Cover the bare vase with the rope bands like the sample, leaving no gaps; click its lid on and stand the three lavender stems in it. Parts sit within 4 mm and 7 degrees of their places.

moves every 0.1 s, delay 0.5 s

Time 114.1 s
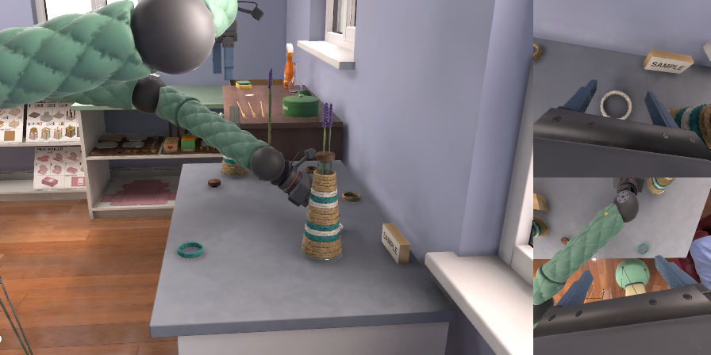C519 R475545557500600500530500405110e463510433 L547631555582558497497500400085e409568637

hold
L499506501
L499515501
L498522501
L498522500
L498517500
L499510500
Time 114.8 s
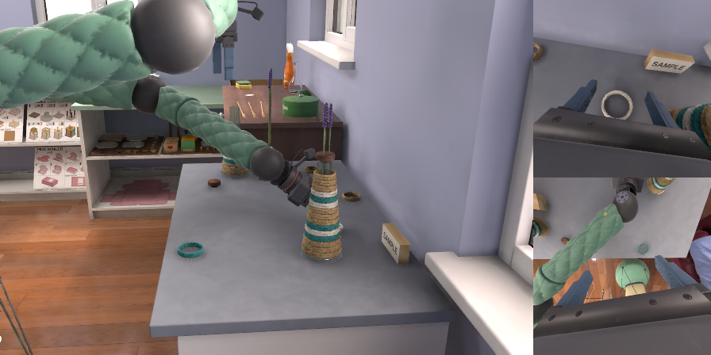C519 R475545557500600500530500405110e463510433 L547631555582558497497500400085e409568637

hold
L498500499
hold
L499499500500500500472
hold
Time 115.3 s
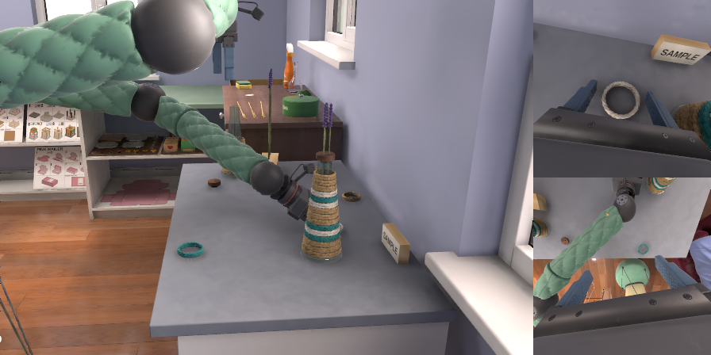C519 R475545557500600500530500405110e463510433 L546642555582558497497500400085e408574636

hold
hold
hold
hold
L498494501
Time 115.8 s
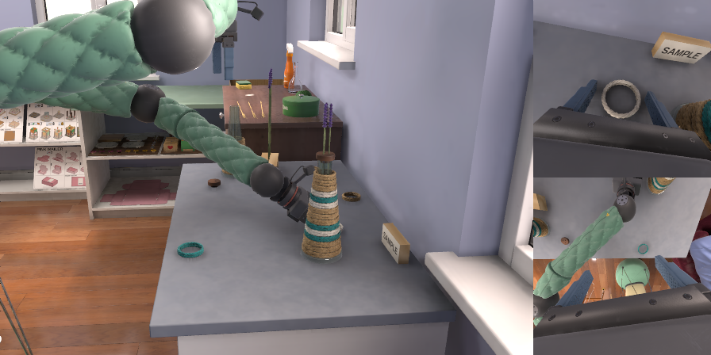C519 R475545557500600500530500405110e463510433 L546643555582558497497500400085e408575635

L498487501
L494479507
L488473517
L482469529500499500500
L477468536
L474470539500499500500
L474470541500499500500
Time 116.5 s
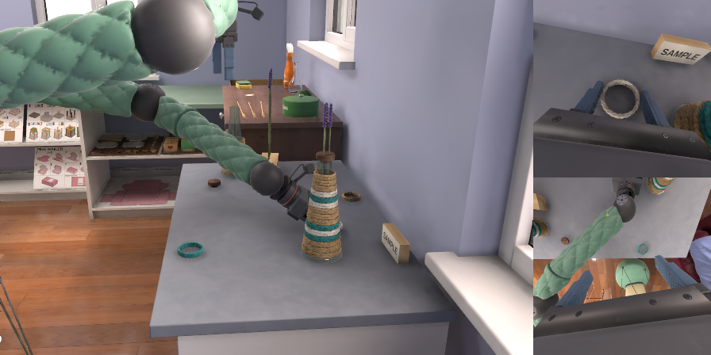C519 R475545557500600500530500405110e463510433 L546641556582558497497500400065e408573636

L473472542500499500500
L473473541500499500500
L473473542500498500500
L473473541
L474473541500499500500e472481525
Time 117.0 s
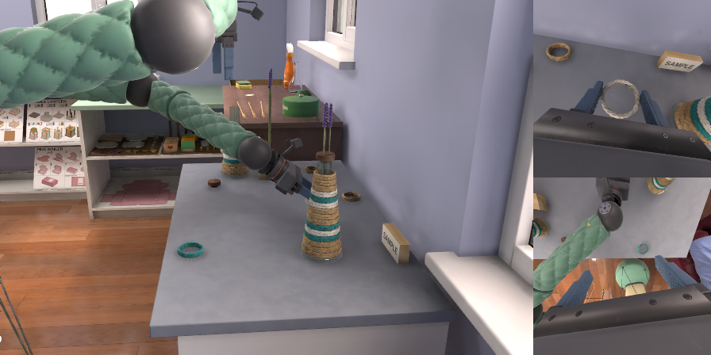C519 R475545557500600500530500405110e463510433 L537626570582557498498500400065e399564651

L473473542
L473473542500499500500
L473474541
L474473541
L473473542500499500500
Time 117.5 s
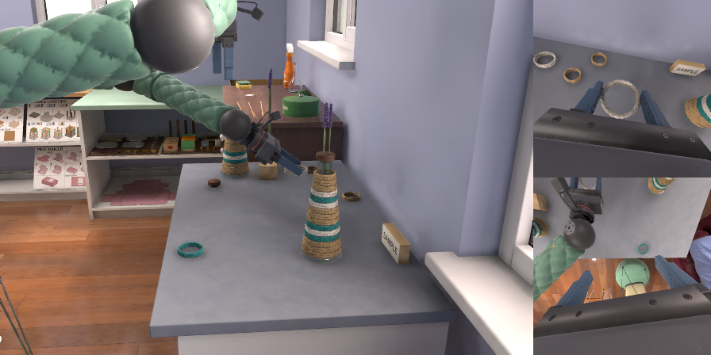C519 R475545557500600500530500405110e463510433 L524612592582557500501500400065e382555670

L473473543
L473474542
L473474543
L473475542500499501500
L474476542
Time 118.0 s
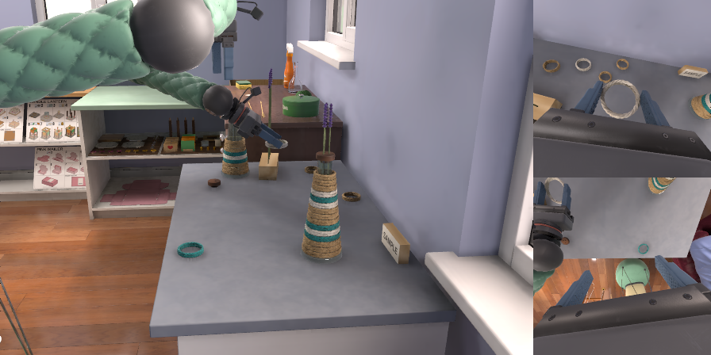C519 R474545558500600500530500405110e463510433 L511600614582557501502500400065e363545684

L473477543
L473480542e467491508
L474484540
L478489535
L481494530
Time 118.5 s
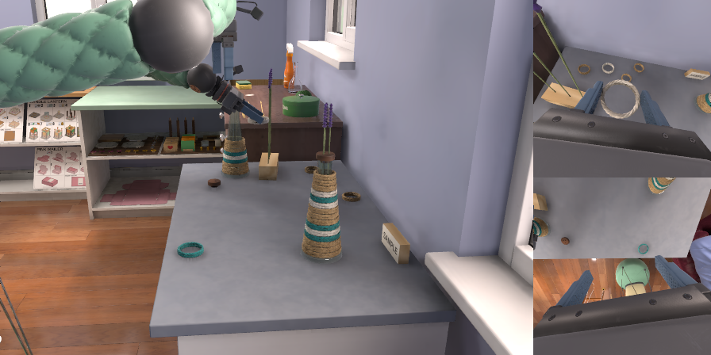C519 R474545558500600500530500405110e463510433 L497587637582557502503500400065e341538694

L484498525
L487500519
L491501513
L493502509
L495501506
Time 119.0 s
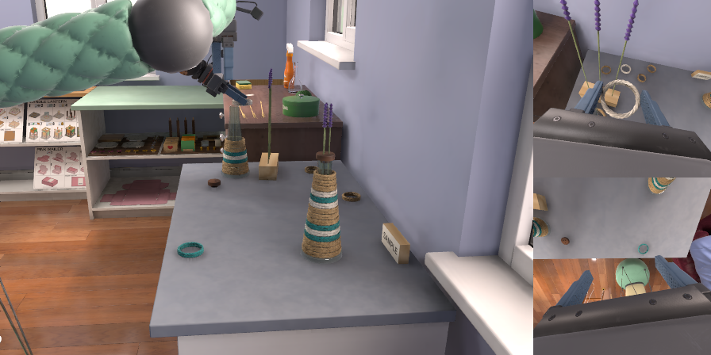C519 R474545558500600500530500405110e463510433 L485578657582557503504500400065e320534699

hold
hold
hold
L499498499
L499500499
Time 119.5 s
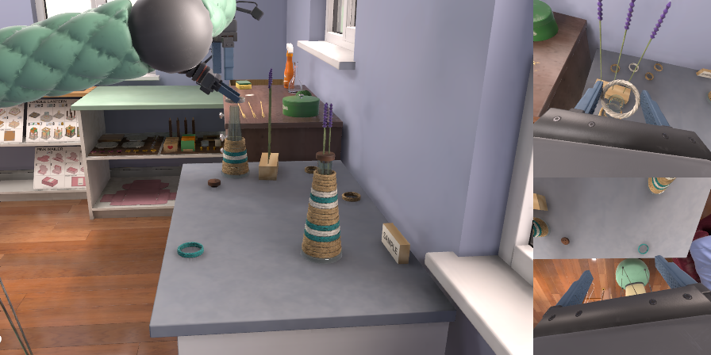C519 R475545558500600500530500405110e463510433 L479579668582558503503500400065e312535701

L499506498
L499516498
L499528498
L499539498e512512499
L499545498e513512500
L499545499
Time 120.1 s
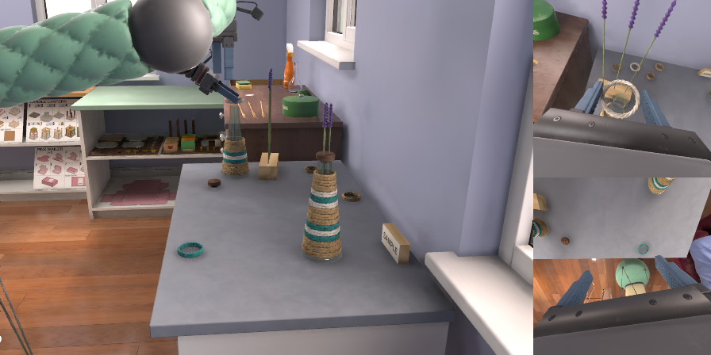C519 R475545558500600500530500405110e464510433 L478579670582558503504500400065e311535701

L499537499
L499529499
L499517499
L499510499501500500517
L499503498
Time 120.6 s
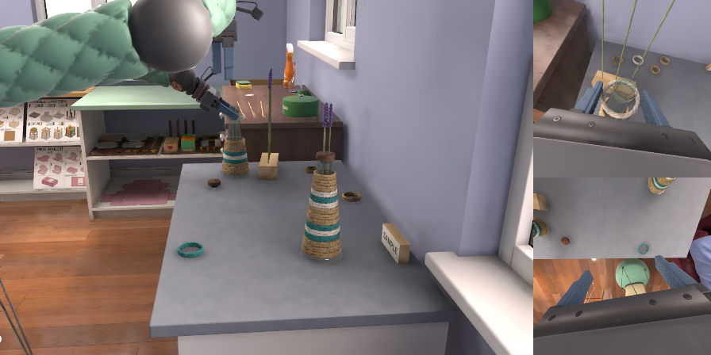C519 R475545558500600500530500405110e464510433 L478596669582558503503500400065e313540701

hold
hold
hold
hold
hold
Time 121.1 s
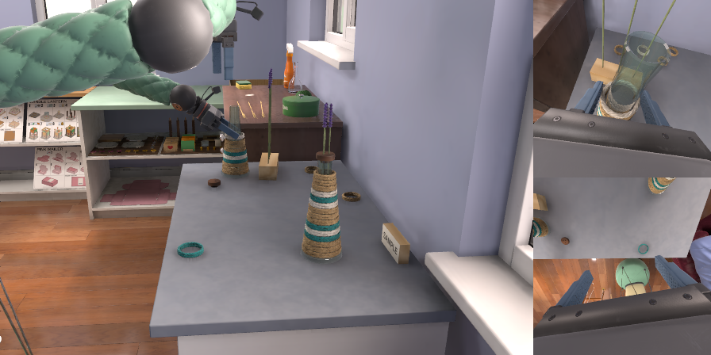C519 R475545558500600500530500405110e463510433 L478610670582558503503500400065e314545700

hold
L500498497
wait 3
L492493498
L483487496
L472481490
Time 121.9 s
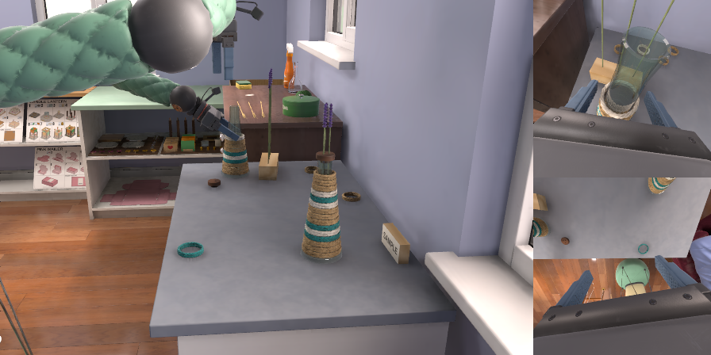C519 R475545558500600500530500405110e463510433 L478610669582558503504500400082e315545700

L466479481
L469484466500501500500
L475492452500502500500
L484501444500503500500
L491506442500504500500
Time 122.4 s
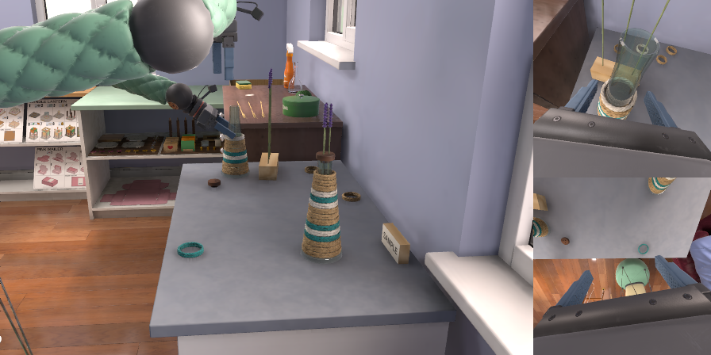C519 R475545558500600500530500405110e464510433 L474607669582558503504500400082e311545701

L496509442500505500500e528506498
L497510442500505500500
L498511440500506500500
L498512441500506500500
L499512442500507500500
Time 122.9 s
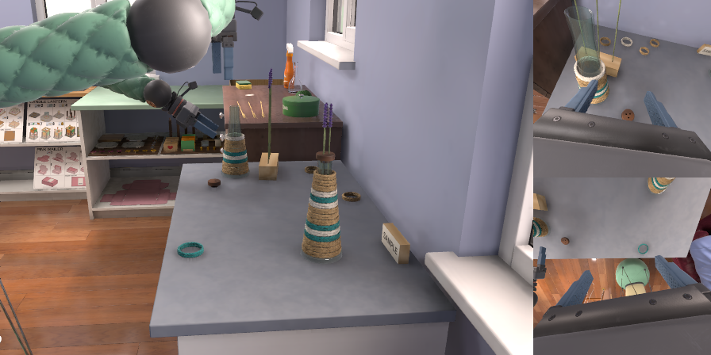C519 R475545557500600500530500405110e463510433 L461603648582557501501500400082e304545701

L500512440500508500500
L500512441499510500500
L499511441500511500500
L498511441500512500500e539511488
L499511439500512500500e542511486
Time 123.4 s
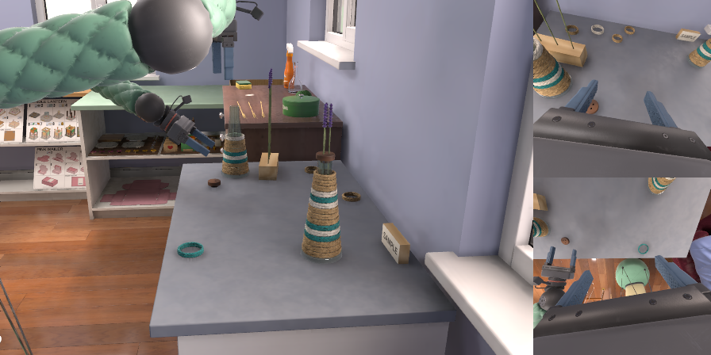C519 R475545558500600500530500405110e463511433 L459610618582557493491501400082e317549700

L499511441500513500500e541510485
L498512441500513500500e541512483
L498512441500513500500e542511481
L499511441500513500500
L499511440500514500500
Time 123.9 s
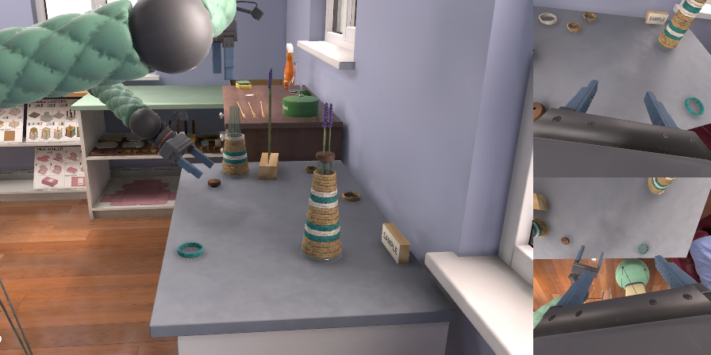C519 R475545558500600500530500405110e463510433 L459616588579557478473500404082e335556695

L498511439500514500500
L498511443500512500500
L498510448500511500500
L498509454500510500500
L498507462499508500500
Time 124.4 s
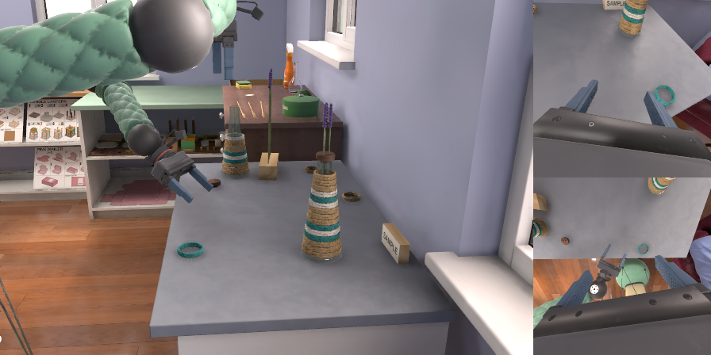C519 R475545558500600500530500405110e464510433 L459623558572558461452500412082e356561686

L498505470500507500500
L498503477500505500500
L499502482500504500500
L499502488
L499500493500501500500
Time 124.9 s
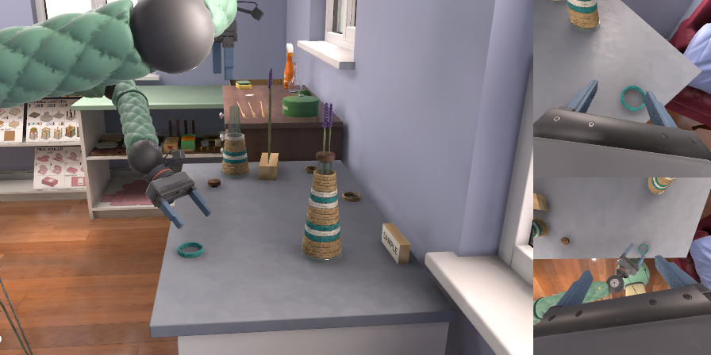C519 R475545557500600500530500405110e464510434 L458629531562558447435500424082e375565674

L499499497500501500500
hold
hold
hold
hold
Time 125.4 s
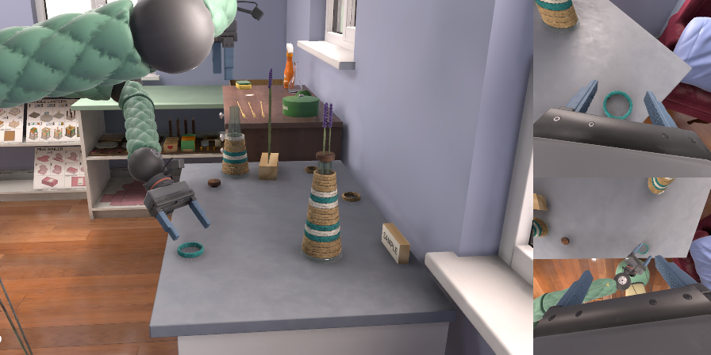C519 R475545557500600500530500405110e464510433 L457631522558557443430500429082e383567667

hold
L499500500
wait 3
L499507500
L499515500
L498521499
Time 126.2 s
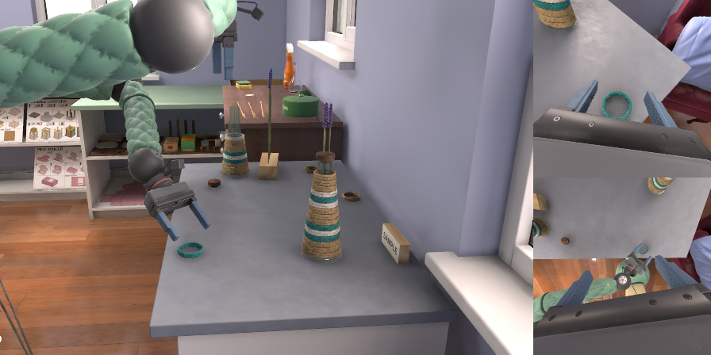C519 R475545557500600500530500405110e464510433 L457631522558557442429500429082e383566667

L498522499
L499518499
L499511500
hold
hold
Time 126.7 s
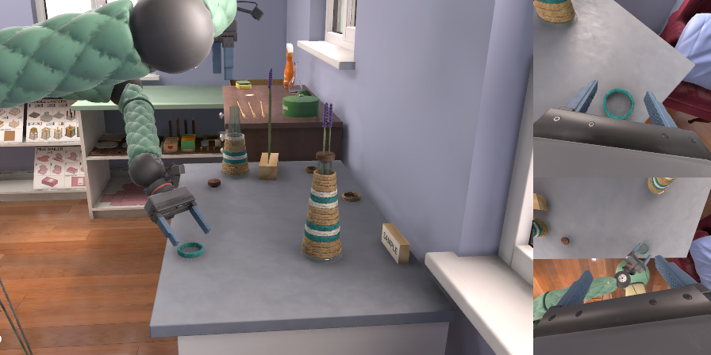C519 R475545557500600500530500405110e464510433 L457636522558558442429500429082e383569667

hold
L499499499500500500472
hold
hold
hold
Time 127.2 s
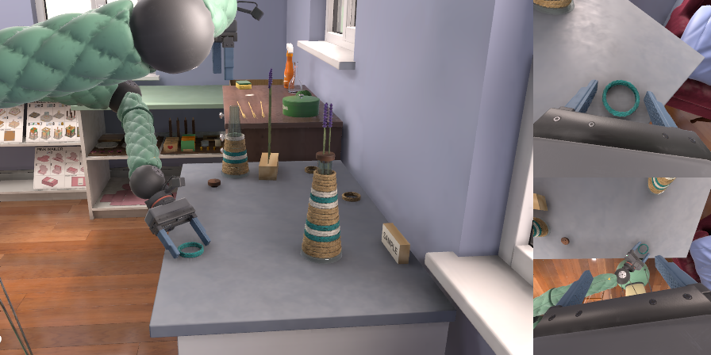C519 R475545557500600500530500405110e464510433 L457643522558557442429500429082e382575666

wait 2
L500495500
L500487501
L501479510500497500500
L503472523500494500500
L505470537500492500500e479481522
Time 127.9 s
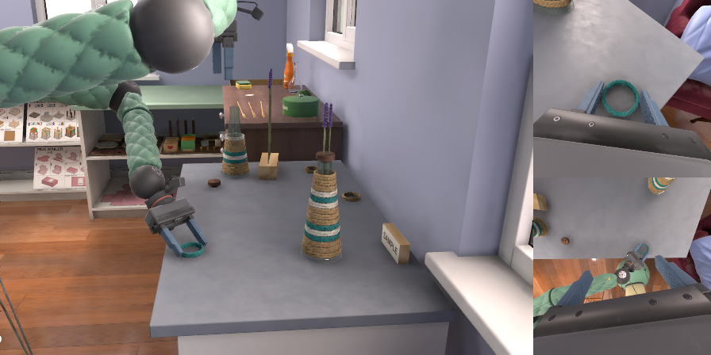C519 R475545557500600500530500405110e464510433 L457643522558557442429500429063e382575666

L506469547500490500500
L508469553500488499500
L508471553500488499500
L508472553501488500500
L508472554501489500500
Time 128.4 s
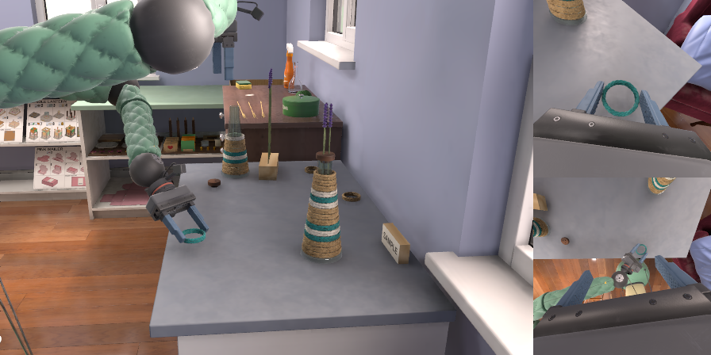C519 R475545557500600500530500405110e464510433 L458634528561557445433500426063e380570669

L507473553500489500500
L507473554500489500500
L507472554500490500500
L507473554500491500500
L507474553500491500500
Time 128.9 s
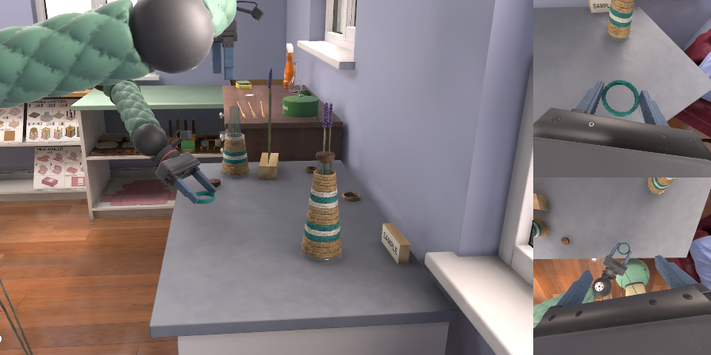C519 R475545558500600500530500405110e463510433 L463619555571557459450500414063e364559682

L507473553501491500500
L507473552501492500500
L507473553500492500500
L506475553500493500500
L506475553500493500500
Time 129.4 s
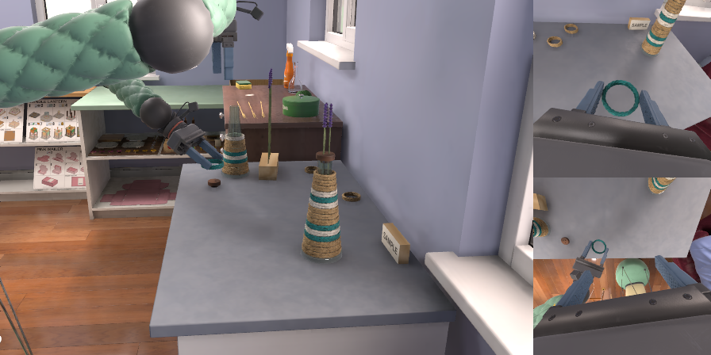C519 R474545558500600500530500405110e464510433 L467606584577557472466499406063e346548692

L506475554501492500500
L506475553501492500500
L506475555500493500500
L506478554500493500500
L505480555500492500500
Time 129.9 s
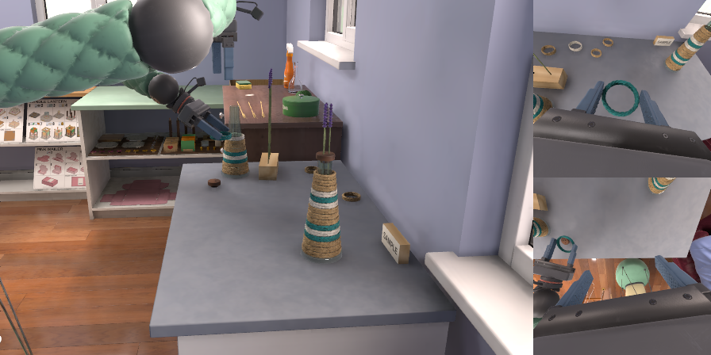C519 R475545558500600500530500405110e464510433 L471593612580557483479500402063e330539697

L505484553501492500500e492494501
L504488550501493500500e496494500
L504493541500495500500
L503497534500495500500
L502500527
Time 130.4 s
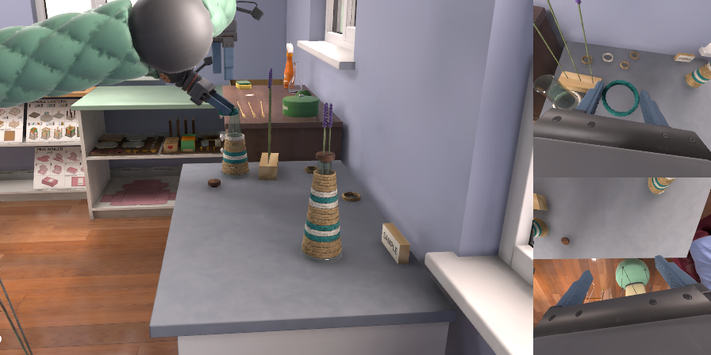C519 R475545558500600500530500405110e463510433 L475582641582557493492500400063e318534700

L501501519501497499500
L500501512
L500500507500498500500
L500499503
hold
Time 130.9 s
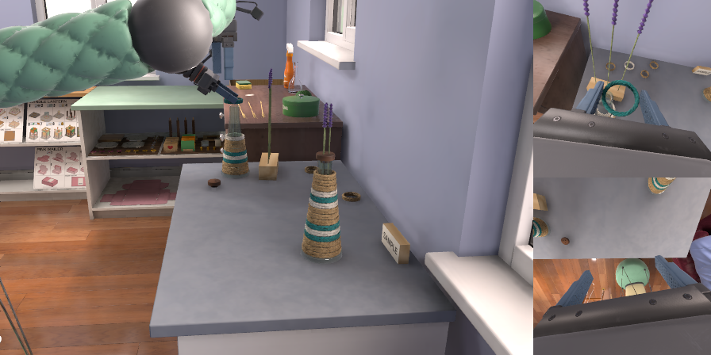C519 R475545558500600500530500405110e463510433 L477578663582558501502500400063e312532700

hold
hold
hold
hold
L499497498
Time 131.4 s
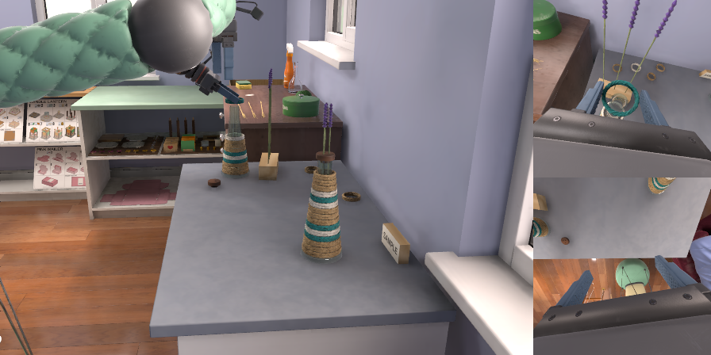C519 R475545558500600500530500405110e463510433 L478579670582557504505500400063e311533701

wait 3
L499505498
L499514498
L499527498
L498535499
L498540499
L499541499
L499533498e513510499
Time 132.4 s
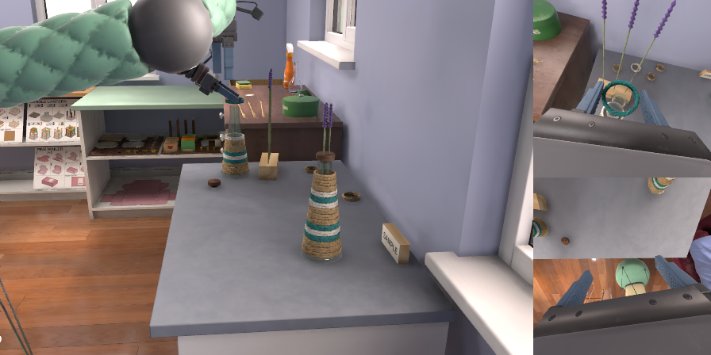C519 R475545558500600500530500405110e463510433 L478580669582557504505500400063e311533701

L499525499
L499514499
L499509498500500500517
hold
hold
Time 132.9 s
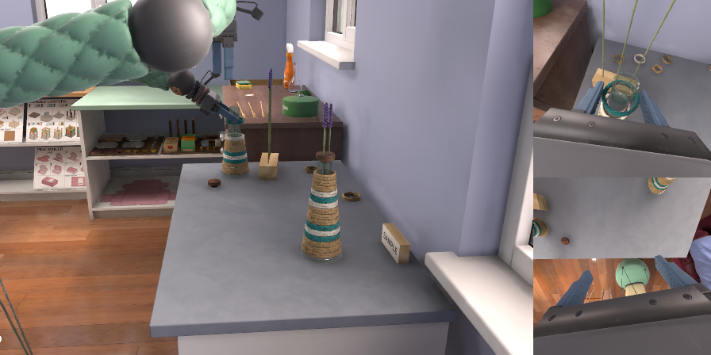C519 R475545558500600500530500405110e463510433 L478598669582557504505500400063e313540701

hold
hold
hold
L491493498
L482487497
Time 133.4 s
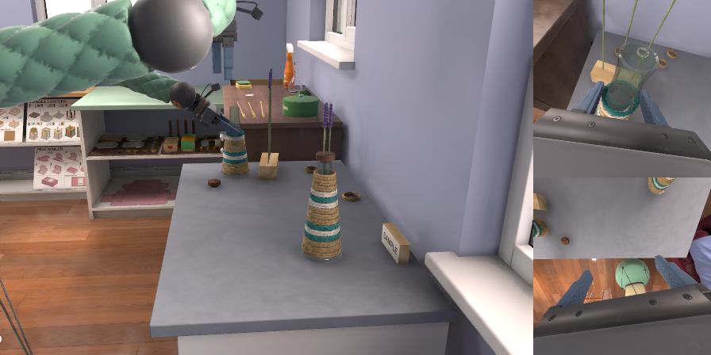C519 R475545558500600500530500405110e463510433 L478607669582557504505500400066e315542700

L471479492
L465475484500499500500
L470481473500497500500
L483492463500495500500
L502505455500494500500
L518513453500492500500
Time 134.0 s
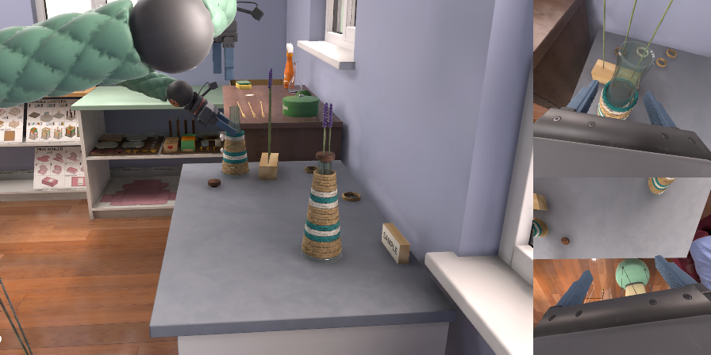C519 R475545558500600500530500405110e464510433 L475605669582557504505500400080e311542701

L531519458500491500500e565511492
L540519466500490500500e573510487
L546518478500490500500e570514484
L549517487501489500500e569515480
L551517494501490500500
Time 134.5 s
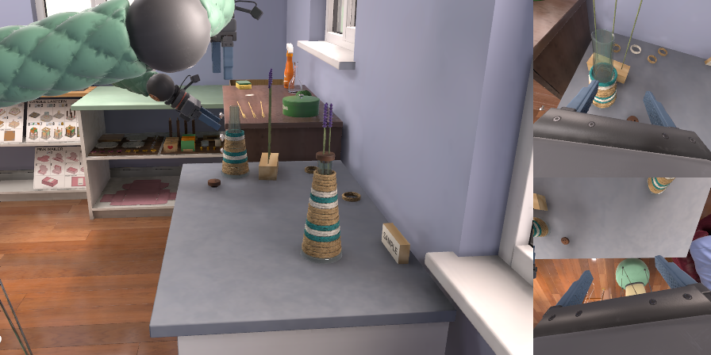C519 R474545557500600500530500404110e463510433 L464599655582557509512500401080e307542701

L554516498500490500500
L555516503500491500500
L554516506500492500500
L554514509501492499500
L553513511501492499500e551512468
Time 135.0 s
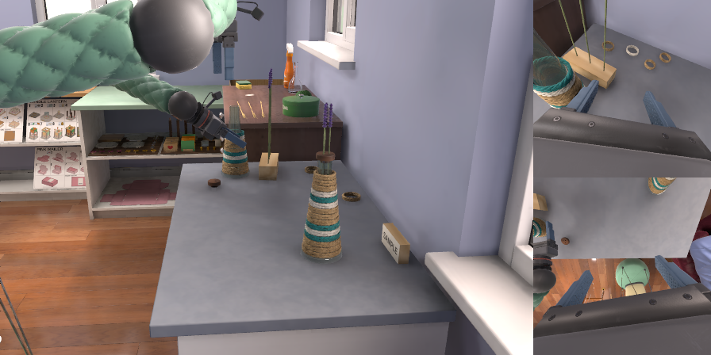C519 R475545558500600500530500405110e464510433 L485610640578558524529500404080e338548695

L554514512500493500500e551512465
L552513514500494500500e547513464
L551513514500494500500e549514460
L548512514501494500500e547515458
L541509512501495499500
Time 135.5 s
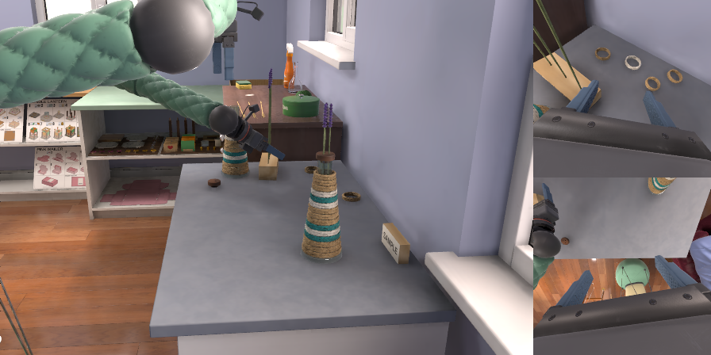C519 R475545558500600500530500405110e463510433 L513619641574558535543500410080e365555682

L533507510500496499500
L525505508500497500500
L519503506500498500500
L514501505
L509500504501499500500
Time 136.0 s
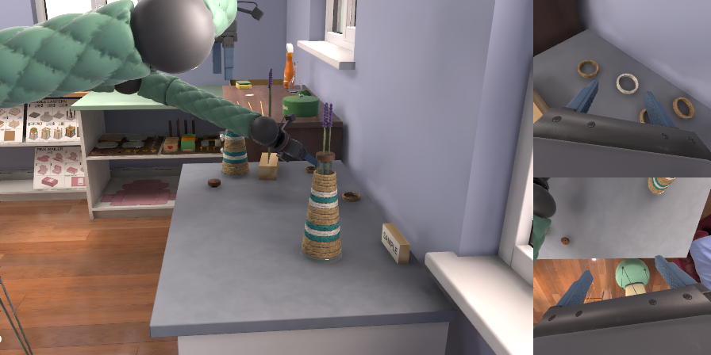C519 R475545557500600500530500405110e463510433 L541627648569558544554500416080e387559665

L505499502
hold
hold
L499498500
hold
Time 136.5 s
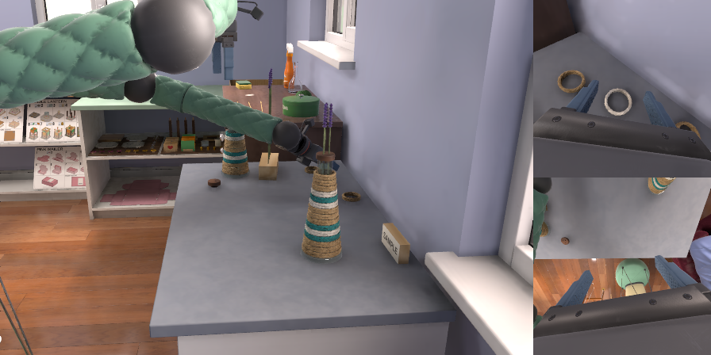C519 R475545557500600500530500405110e463510433 L554631651567558547558500418080e398563654

hold
hold
hold
hold
L498498500
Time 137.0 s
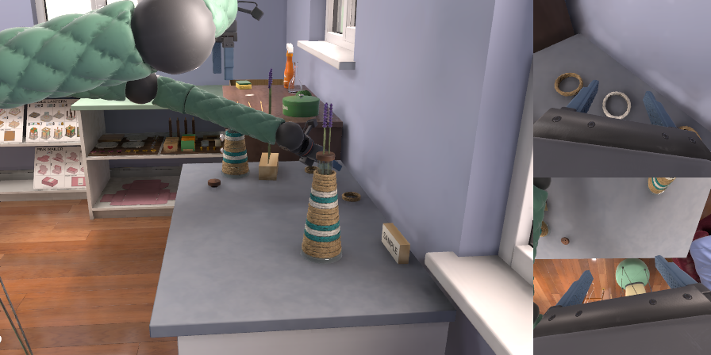C519 R475545557500600500530500405110e463510433 L556631652566557548558500419080e399563652

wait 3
L499506499
L499514499
L499521499
L499522499
L499517498
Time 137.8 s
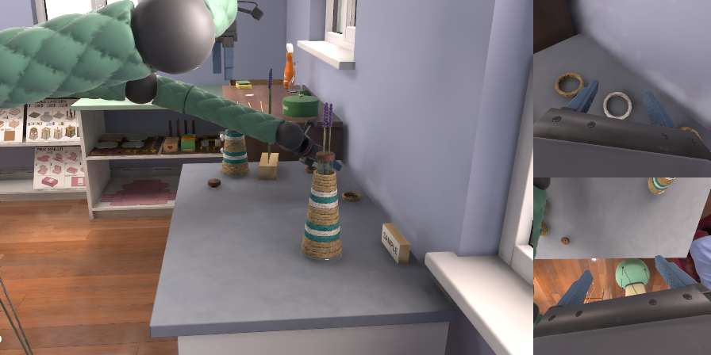C519 R475545557500600500530500405110e463510433 L556631652566557548558500419080e399563652

L499509498
L498503499
L498500500
hold
L499498499500500499472
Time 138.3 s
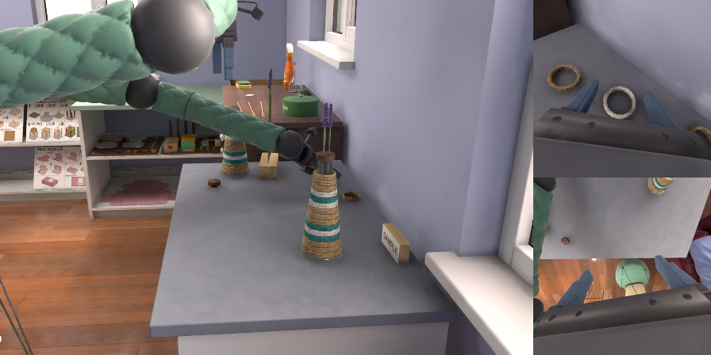C519 R475545557500600500530500405110e463510433 L556638652566558548558500419080e400568650

L499498499
L499498499500500500500
hold
hold
hold
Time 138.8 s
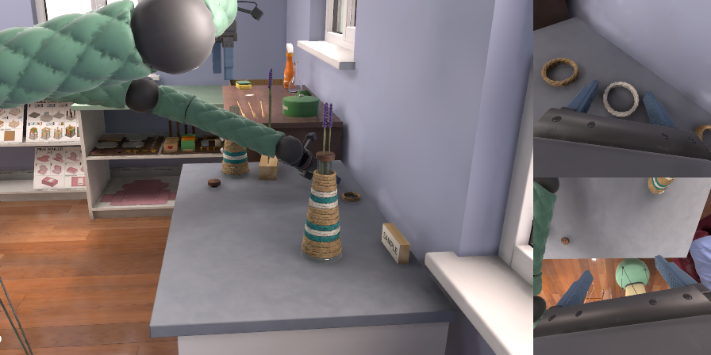C519 R475545557500600500530500405110e463510433 L556642652566557548558500419080e400570649

L499497500
L498489500500500500490
L496480499e505494496
L489467497e499486506
L481460494500501500500e491483515
L471455493e483481523
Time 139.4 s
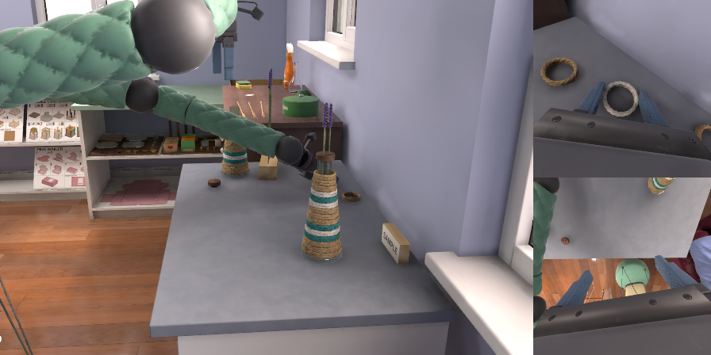C519 R475545557500600500530500405110e463510433 L556642652567557548558500419059e400570649

L466458491500502500500
L461460490
L460462490
L459464489499501501500
L457463489
